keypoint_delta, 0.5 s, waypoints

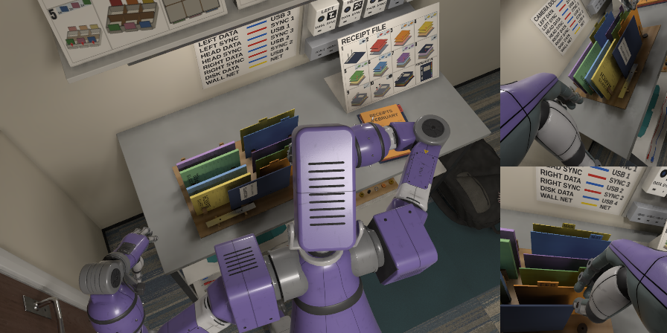R 90 1235 665, -29 95 -7, -2 7 100, 6, tips 16 39 123, 23 60 125, 6 59 124, -10 40 65. L -319 1131 321, 0 100 0, -23 0 -97, 96, tips 15 12 123, 21 -106 124, 4 -106 125, -13 -107 122. Base. Camera 1432, -3 89 46, 100 4 0

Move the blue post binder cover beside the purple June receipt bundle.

R400508452505504503481494512t500494502i501501501m500503501r500500501 L500500500502500500500499500 B500500500
